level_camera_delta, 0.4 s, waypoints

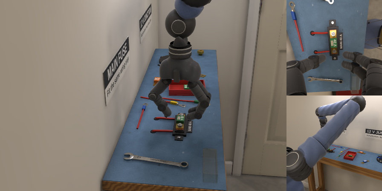R 87 488 864, 0 100 -1, 96 -1 -28, 45, tips 0 -35 165, 15 32 162, -15 32 162. Camera 550, -1 44 90, 100 3 0

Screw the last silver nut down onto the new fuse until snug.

R500515500500500500485t500507494i500492498m500492498
